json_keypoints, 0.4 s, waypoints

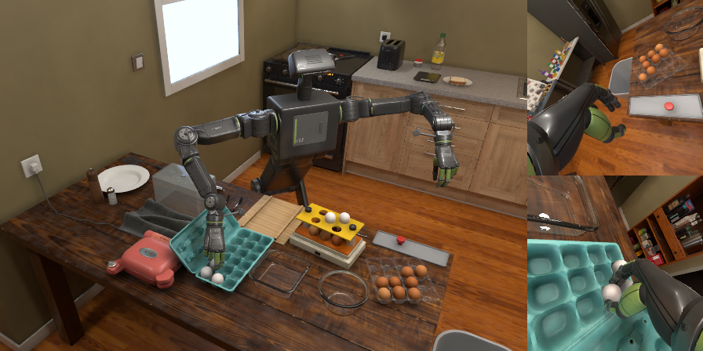R 417 -518 821, -2 -14 -99, 99 -17 0, 31, tips 15 23 124, 24 68 125, 6 71 125, -10 40 61, -20 39 55. L 522 351 1053, 0 0 -100, -95 30 0, 34, tips 15 -22 124, 24 -71 125, 6 -71 125, -10 -40 66, -21 -39 60. Base. Camera 1577 -769 1910, -80 30 -52, 35 94 1
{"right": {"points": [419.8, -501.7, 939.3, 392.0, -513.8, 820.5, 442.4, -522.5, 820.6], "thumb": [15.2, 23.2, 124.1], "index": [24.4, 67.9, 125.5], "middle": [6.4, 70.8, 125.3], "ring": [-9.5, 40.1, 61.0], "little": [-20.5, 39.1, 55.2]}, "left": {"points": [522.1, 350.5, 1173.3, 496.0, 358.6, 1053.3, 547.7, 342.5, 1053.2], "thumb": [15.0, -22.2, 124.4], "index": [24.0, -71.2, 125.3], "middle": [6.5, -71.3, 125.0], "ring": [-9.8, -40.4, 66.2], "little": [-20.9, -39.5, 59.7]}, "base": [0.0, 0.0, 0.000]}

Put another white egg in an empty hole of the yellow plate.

{"right": {"points": [419.9, -504.4, 951.2, 399.1, -517.7, 832.3, 435.2, -524.0, 832.4], "thumb": [16.3, 39.9, 120.3], "index": [22.9, 58.9, 123.5], "middle": [6.4, 62.1, 122.9], "ring": [-9.5, 40.6, 57.5], "little": [-20.7, 39.6, 52.9]}, "left": {"points": [522.1, 350.3, 1173.3, 496.1, 358.4, 1053.3, 547.6, 342.3, 1053.2], "thumb": [15.0, -21.4, 124.0], "index": [24.0, -71.0, 125.3], "middle": [5.8, -71.8, 125.6], "ring": [-9.9, -40.3, 65.3], "little": [-21.4, -39.5, 59.0]}, "base": [0.1, 0.0, 0.001]}
